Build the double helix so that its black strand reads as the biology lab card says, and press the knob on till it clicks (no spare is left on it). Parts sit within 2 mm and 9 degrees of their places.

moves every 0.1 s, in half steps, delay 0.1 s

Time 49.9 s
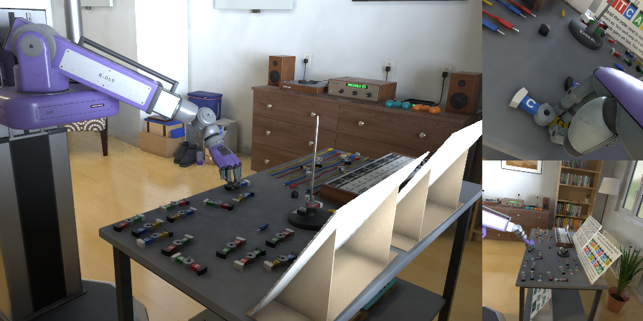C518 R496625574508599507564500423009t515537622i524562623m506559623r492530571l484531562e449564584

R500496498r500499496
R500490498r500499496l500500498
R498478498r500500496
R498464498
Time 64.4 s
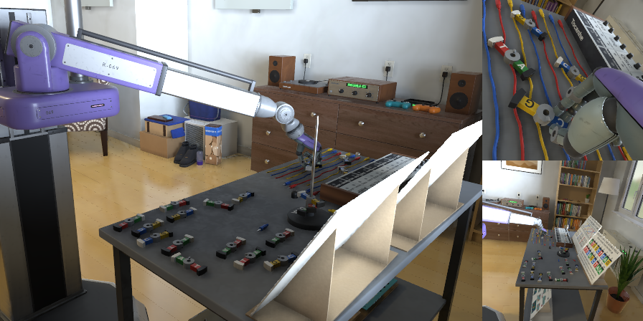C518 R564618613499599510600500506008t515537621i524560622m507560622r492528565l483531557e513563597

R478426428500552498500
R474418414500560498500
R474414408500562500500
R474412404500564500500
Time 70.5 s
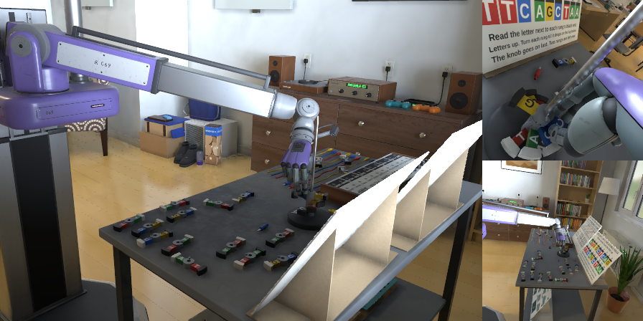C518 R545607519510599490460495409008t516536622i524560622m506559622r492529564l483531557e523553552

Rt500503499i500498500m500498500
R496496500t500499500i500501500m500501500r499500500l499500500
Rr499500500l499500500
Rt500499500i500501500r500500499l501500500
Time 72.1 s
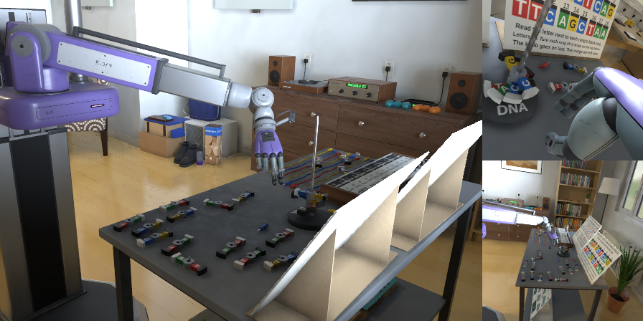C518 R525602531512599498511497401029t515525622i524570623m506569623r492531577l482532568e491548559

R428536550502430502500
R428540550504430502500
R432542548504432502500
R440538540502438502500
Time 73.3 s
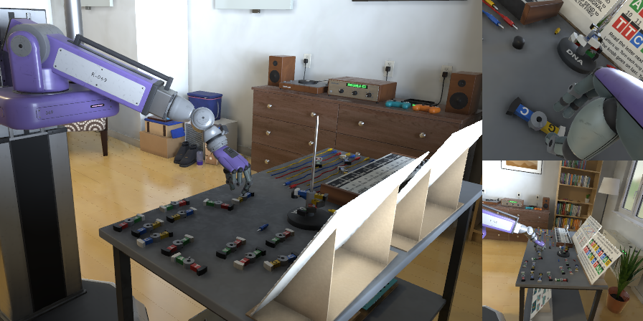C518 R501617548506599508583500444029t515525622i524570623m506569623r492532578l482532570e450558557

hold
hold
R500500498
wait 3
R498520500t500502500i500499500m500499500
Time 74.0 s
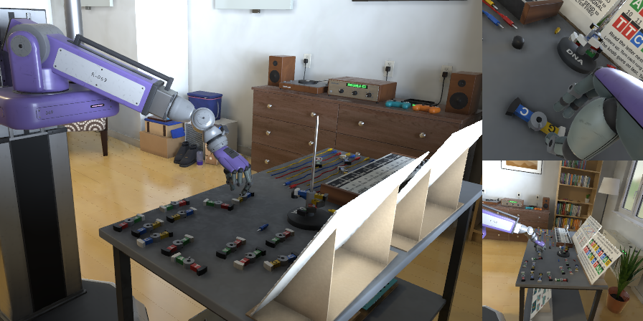C518 R501617548506599509583500444029t515525622i524570623m506569623r492532578l482532570e450558557

R498540500500502498500t500505500i500496500m500496500
R498540500
R498524500t500504500i500496500m500496500
R498510500t500504500i500496500m500496500
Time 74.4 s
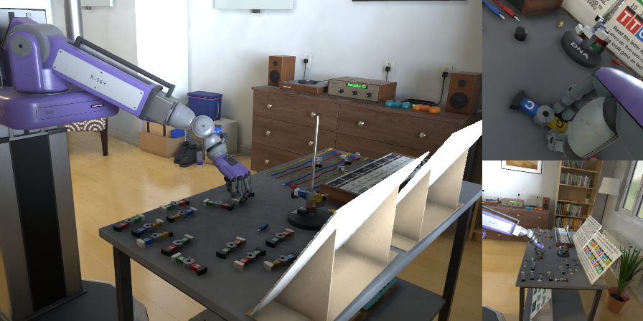C518 R501624548506599509582500443021t515530622i524566623m506566623r492532578l482532570e450563557

Rt500504500i500496500m500496500
Rt500504500i500495499m500496500
Rt500504500i500495499m500496500
Rt500499500m500496500
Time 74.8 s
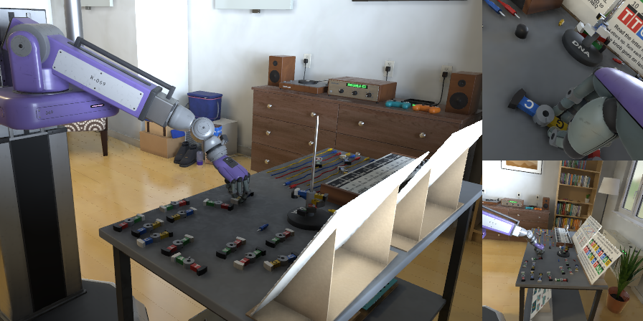C518 R501625548506599508582499443012t515533622i524561622m506561623r492532578l482532570e450564557

Rt500503498i500501500m500499499
Rt501511496i499499500m500497498r500499497l501500498
Rt502518493i499495499m500494497r500499496l501499496
Ri499492498m499493497r500499496l502499496
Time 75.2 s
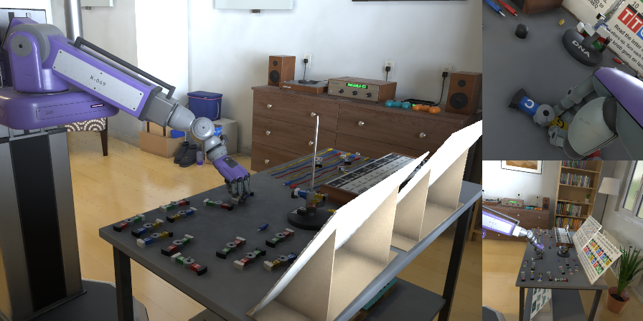C518 R501625548506599508582499443010t515536621i524561623m506560622r492531577l482532569e450564557

Ri499491497m499491496r500499496l502499496
Rt502515495r500499496l501499496
Rr500499496l501499496
Rt502515494i499492498r500499496l501499496
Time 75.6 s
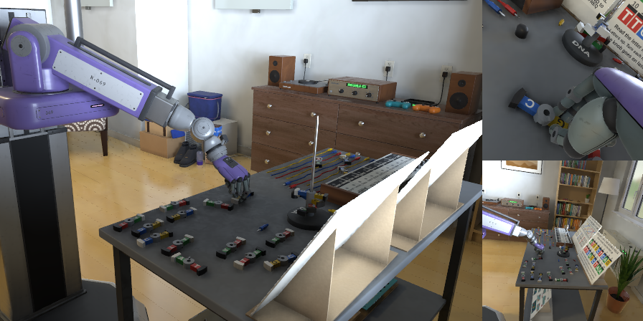C518 R501625548506599508582500443008t515536621i524560622m506560622r492530572l483531563e450564557

R498496498r500499496l501500497
R498490498r500499496l500500498
R498478498r500499496l500500498
R500462500
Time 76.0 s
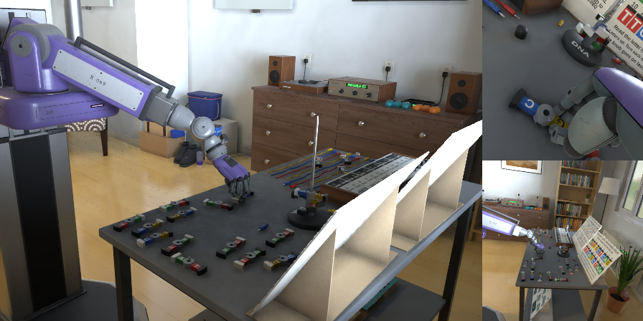C518 R501624548506599508582500443008t515537621i524560622m506560622r492529568l483530559e450564557

R508442494500504500500r500500496l500501499
R522424486500514500500
R538404474500522500500
R550388466500528498500
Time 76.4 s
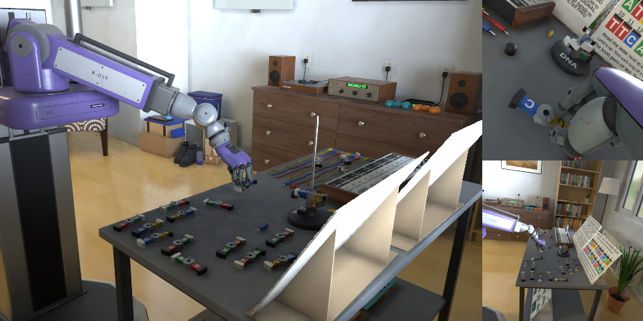C518 R504612546507599508579500439008t515537621i524560622m506560622r492529565l483531557e452555557

R554378462500530498500
R556374462500532498500
R556374462498530498500
R558374462498530498500
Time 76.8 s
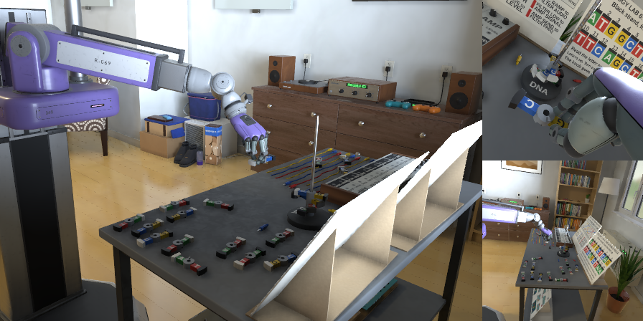C518 R515589539509599507565499424008t515537621i524560622m506560622r492529565l483531557e463537556

R558374462498530498500
R558376460498530498500
R560378456498532498500
R564382450498534498500
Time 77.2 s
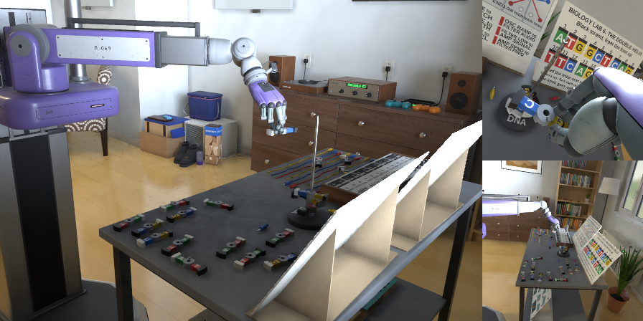C518 R526564532511599504548498413008t515537621i524560622m506560622r492529565l483531557e477518554

R566400444498534498500
R564424440498532498500
R554452444498528498500
R540476454498522498500
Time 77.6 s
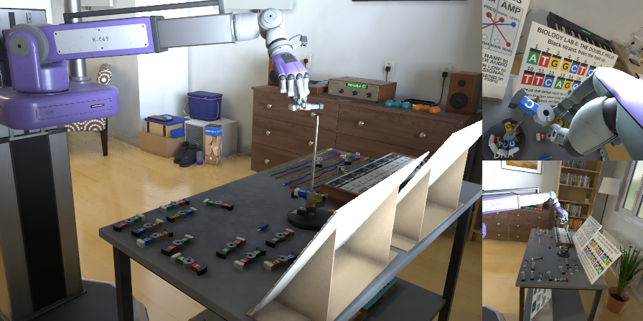C518 R539547521513599501528497404008t515537621i524560622m506560622r492529565l483531557e494502549

R522492470500514498500
R508498486
hold
R498498500498500500500
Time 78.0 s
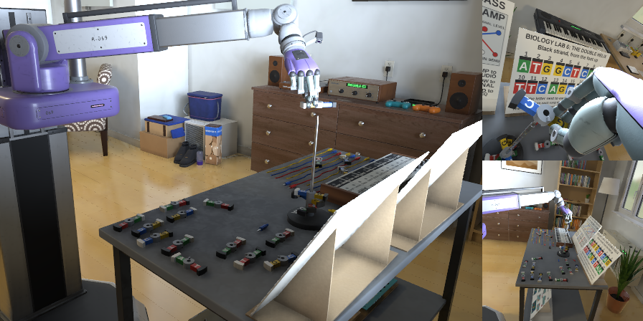C518 R544545516513599500519497402008t515537621i524560622m506560622r492529565l483531557e503499545

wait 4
R496496500
hold
R496496500
hold
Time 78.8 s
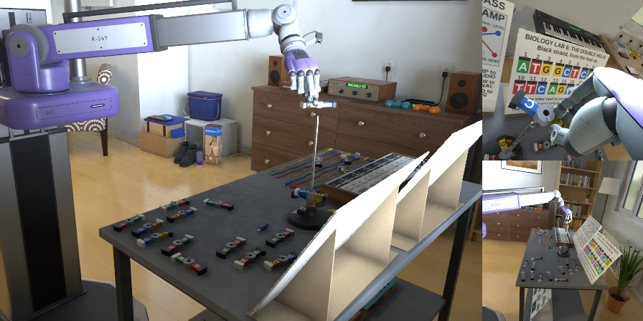C518 R544545516513599499519496402008t515537621i524560622m506560622r492529565l483531557e503499546

hold
R498516500500500502500
R500532500
R500536500500502502500
R498528500
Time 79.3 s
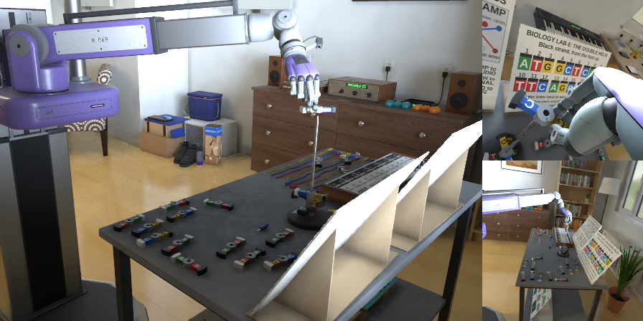C518 R544549516512599499519496402008t515537621i524560622m506560622r492529565l483531557e504502546

R498520500
R498512500
R498506498
hold
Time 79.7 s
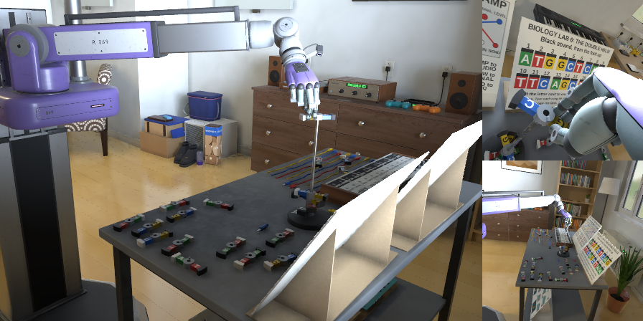C518 R544553516512599499519496402008t515537621i524560622m506560622r492529565l483531557e504506546

R498500500
R498500500
R498502500
R498502500
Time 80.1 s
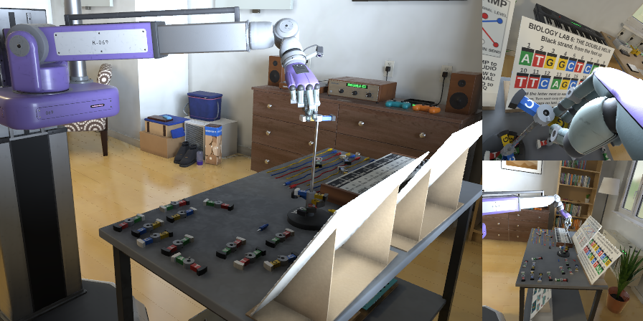C518 R544554516512599499519496402008t515537621i524560622m506560622r492529565l483531557e504507546

hold
hold
Rt502514495r499500498l501500500
hold
hold
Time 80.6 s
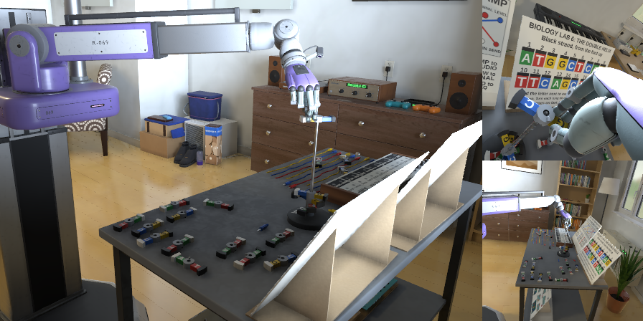C518 R544554516512599499519496402008t515537621i524560622m506560622r492529565l483531557e505507546

R496520498
R496544498
R496572500
R498588500
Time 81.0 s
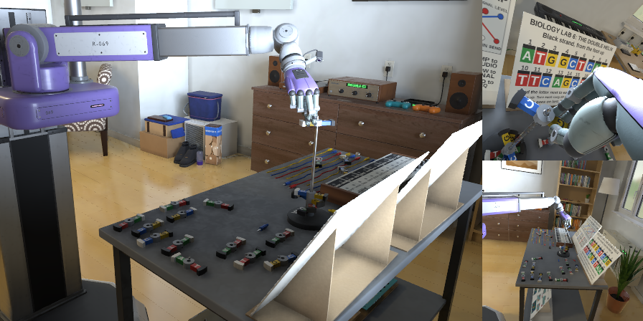C518 R544558516512599499519497402008t515536621i524560622m506560622r492529564l483531556e504511546

R496602500
R496608500
R496610500
R498608500
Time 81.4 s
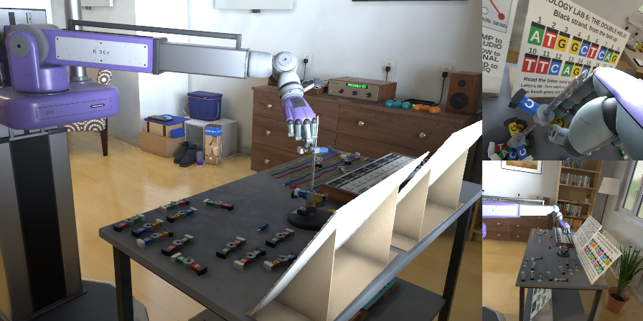C518 R544578516512599499519496402008t515536622i524560622m506560622r492529564l483531556e504527546

R496596500
R496580500
R496554500
R498536500
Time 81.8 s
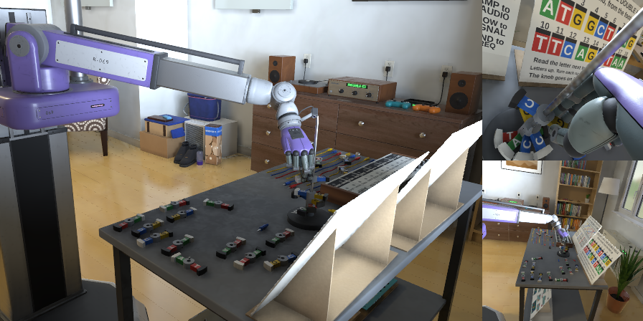C518 R544597516512599499519496402008t515536622i524560622m506559622r492529564l483531556e505544546

R498520500500498500500
R498510498
hold
R496500500
